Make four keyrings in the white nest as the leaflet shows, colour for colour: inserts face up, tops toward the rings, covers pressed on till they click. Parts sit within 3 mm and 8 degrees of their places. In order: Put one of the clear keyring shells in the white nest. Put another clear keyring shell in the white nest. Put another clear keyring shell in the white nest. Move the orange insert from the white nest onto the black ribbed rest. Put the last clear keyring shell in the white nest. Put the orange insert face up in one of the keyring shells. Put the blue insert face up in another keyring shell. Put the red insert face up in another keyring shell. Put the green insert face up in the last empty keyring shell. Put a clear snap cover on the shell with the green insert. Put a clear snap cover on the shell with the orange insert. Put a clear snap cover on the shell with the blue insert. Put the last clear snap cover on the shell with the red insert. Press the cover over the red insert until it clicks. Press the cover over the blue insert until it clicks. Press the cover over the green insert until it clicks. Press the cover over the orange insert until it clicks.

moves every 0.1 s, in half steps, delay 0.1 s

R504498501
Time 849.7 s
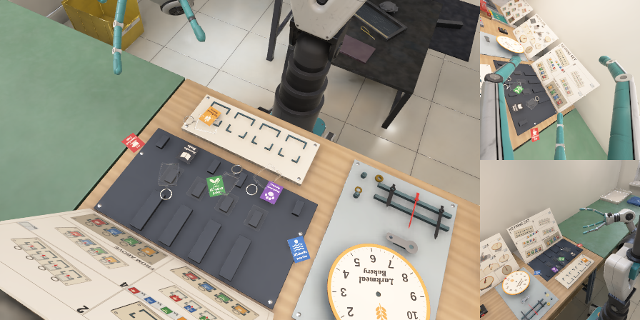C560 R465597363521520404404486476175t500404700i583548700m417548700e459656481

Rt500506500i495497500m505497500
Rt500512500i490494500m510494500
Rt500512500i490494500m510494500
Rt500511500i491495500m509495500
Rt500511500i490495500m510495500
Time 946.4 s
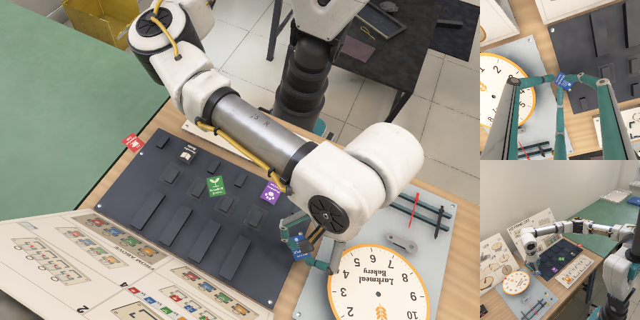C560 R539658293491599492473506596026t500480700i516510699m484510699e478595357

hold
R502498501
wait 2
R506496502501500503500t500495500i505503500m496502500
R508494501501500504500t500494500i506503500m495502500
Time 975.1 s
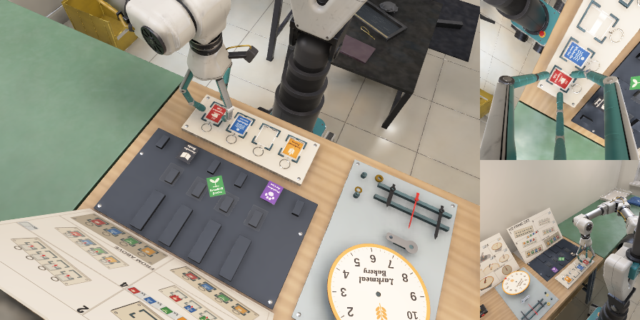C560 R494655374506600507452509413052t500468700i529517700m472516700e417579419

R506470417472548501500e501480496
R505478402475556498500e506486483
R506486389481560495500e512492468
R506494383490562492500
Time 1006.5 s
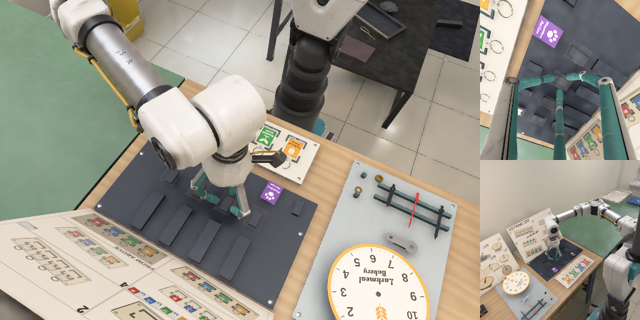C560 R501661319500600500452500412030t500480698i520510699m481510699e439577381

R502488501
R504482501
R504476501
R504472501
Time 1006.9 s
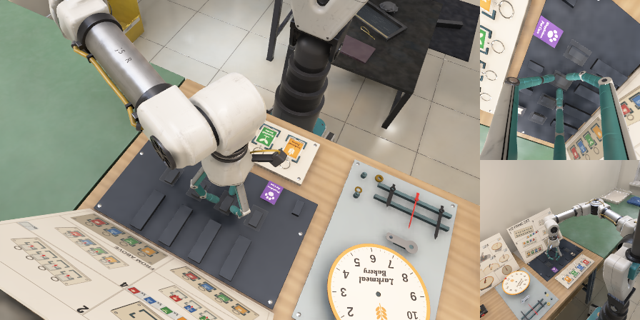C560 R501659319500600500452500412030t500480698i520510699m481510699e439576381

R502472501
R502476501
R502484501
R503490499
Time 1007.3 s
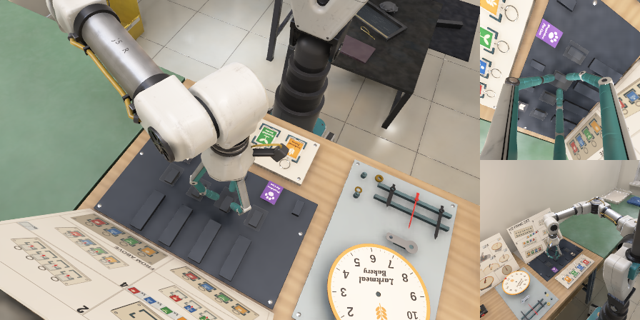C560 R501655319500600500452500412030t500480698i520510699m481510699e439574381

hold
hold
hold
R505494508494500500500
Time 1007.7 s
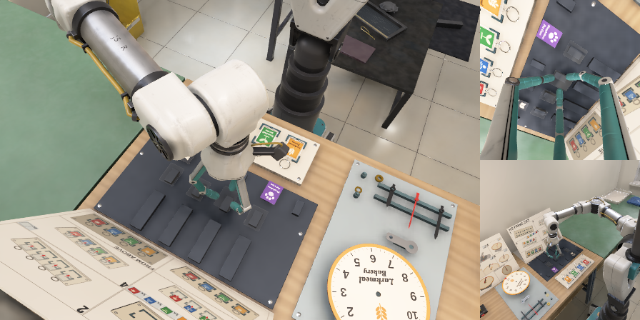C560 R501655318500600500452500412030t500480698i520510699m481510699e439574381

R509488516487500500500
R516486531477500500500
R523484549468500499500
R533488569460500500500
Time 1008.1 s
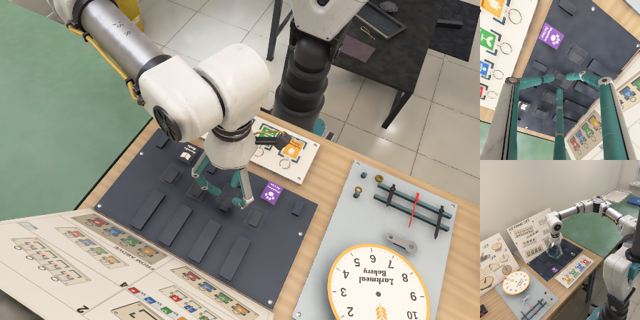C560 R503653322500599490452491413030t500480698i520510699m481510699e435572386

R541488587456498499500
R550492599460498498500
R556494605471498498500e478488532
R558498606490498498500
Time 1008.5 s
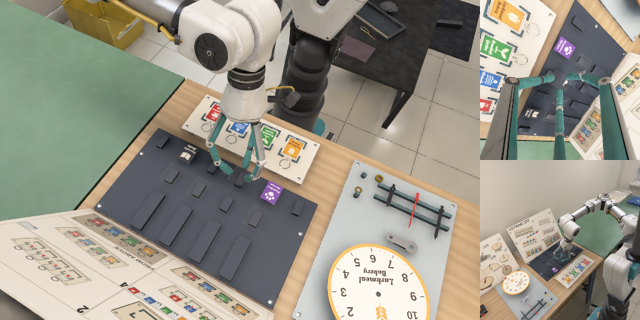C560 R510651335501594467453471417030t500480698i520510699m481510699e429571394

R557500601509498499500
R555506594527500501500
R551510584542500502500
R543516569546500502500
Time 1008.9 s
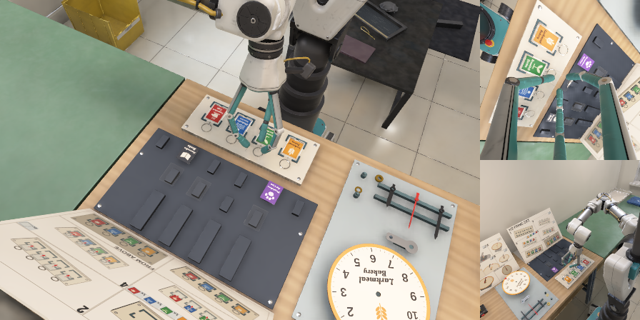C560 R519652352501597476453479414030t500480698i520510699m481510699e433569389

R536520553546500502500
R525524537536500500500
R515524523525500501500
R509518512
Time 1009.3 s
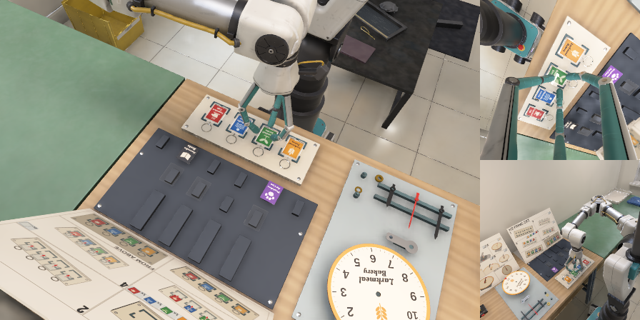C560 R523656361500600498453498412030t500480698i520510699m481510699e438573382

R504510506
hold
hold
hold
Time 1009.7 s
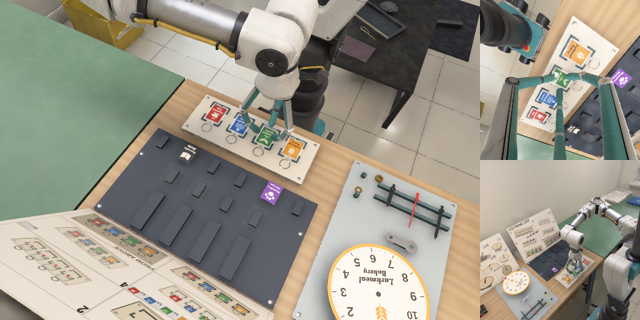C560 R524658361500600500453500412030t500480698i520510699m481510699e438575382

R503504499
R503508499
R503510499
R503510499
hold
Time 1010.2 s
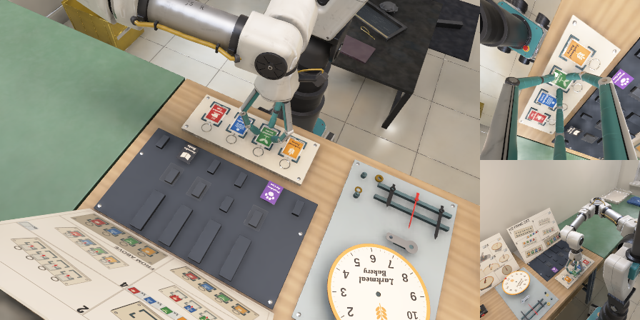C560 R524659361500600500453500412030t500480698i520510699m481510699e438576382

R504504501
R504502501
hold
hold
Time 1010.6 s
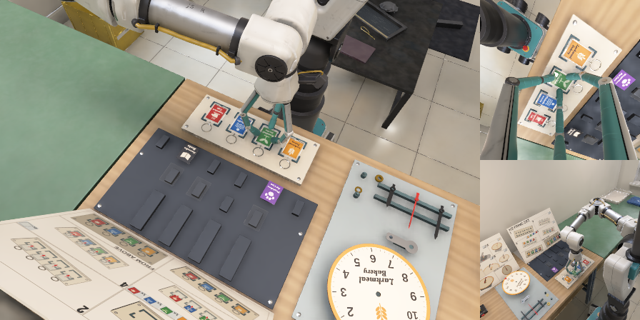C560 R524660361500600500453500412030t500480698i520510699m481510699e439576382

hold
Rt500497500i502501500m498501500
Rt500498500
hold
Rt500497500i503502500m498501500
Rm497502500
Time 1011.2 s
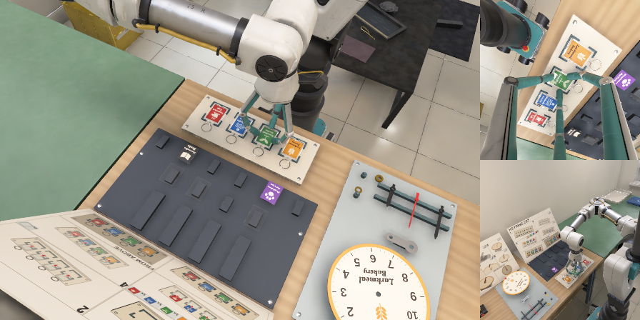C560 R524660361500600500453500412034t500478698i522511699m479511699e439576381

Rt500498500
Rm497502500
hold
Rt500499501m500501501
Rt500498501i500501501
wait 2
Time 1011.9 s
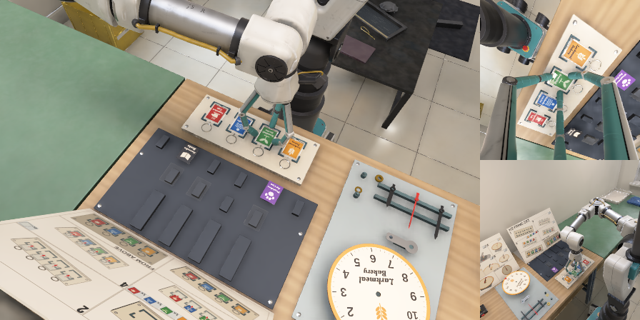C560 R524660361500600500453500412041t500474699i524513700m477513700e439576381

hold
R501490498497498501500t500499500
R501480496494498500500
R499466485484500498500e488470517
R498460471471500498500
R493460449457500495500
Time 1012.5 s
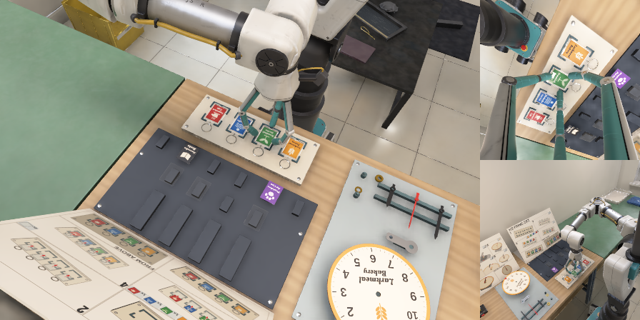C560 R523657359501600495454496411041t500473699i524513700m477513700e437572383

R490464428449500494500
R487472406451500495500
R485480393461500497500
R486488380481500500500
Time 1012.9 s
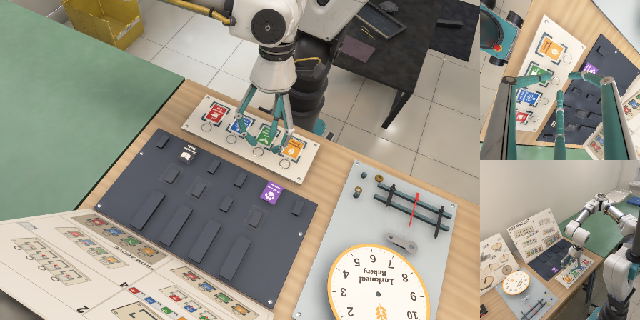C560 R521652345503595469453474416041t500473699i524513700m477513700e434570388

R484494373499500502500
R486498374522500504500
R488504379537500505500
R490506397545500504500
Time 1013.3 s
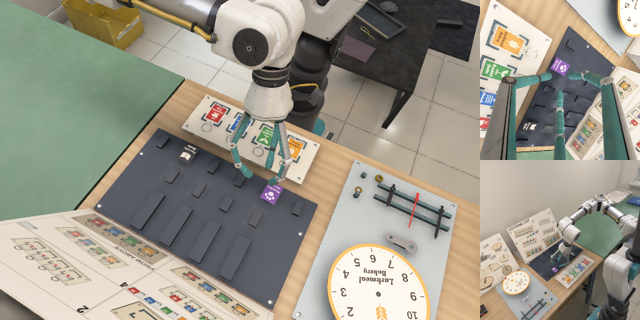C560 R518651325502595470454475415041t500473699i524513700m477513700e439571382

R494510415544500503500
R496512439537500503500
R498512459526500503500
R499510478516500502500
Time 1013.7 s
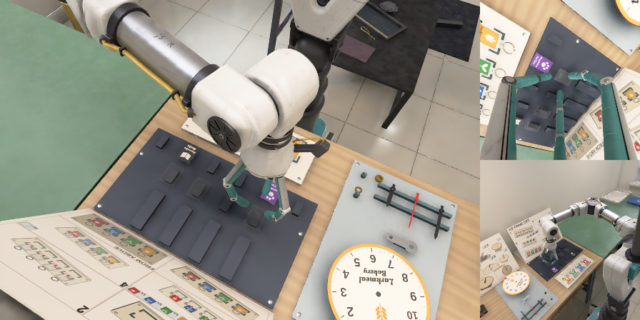C560 R517653313501600495454496411041t500473699i524513700m477513700e449574372

hold
R503502499
hold
hold
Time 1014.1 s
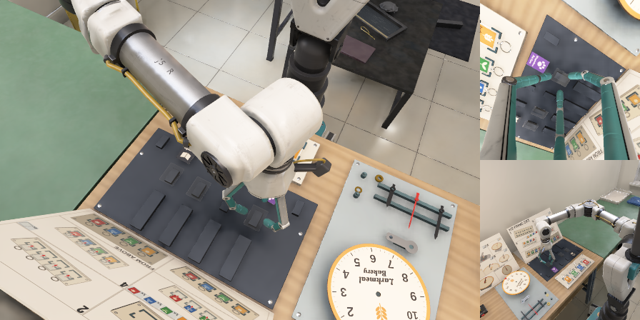C560 R517654311500600500454500411041t500473699i524513700m477513700e451575370

R503508499
R501518498499502502500
R501526498
R502528501
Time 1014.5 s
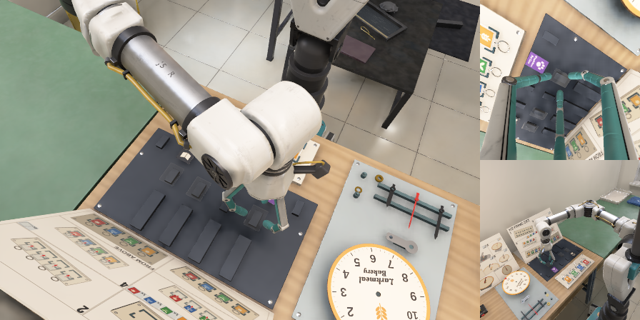C560 R516657311500600500453500412041t500473699i524513700m477513700e451576370

R502524501
R502518501
R502512501e500502500
hold
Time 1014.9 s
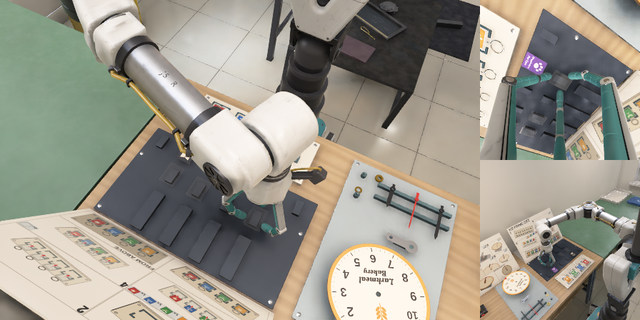C560 R516661311500600500453500412041t500473699i524513700m477513700e451578370

hold
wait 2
Rt500505500i495497500m505497500
Rt500511500i491495500
Rt500505500i495498500m505497500
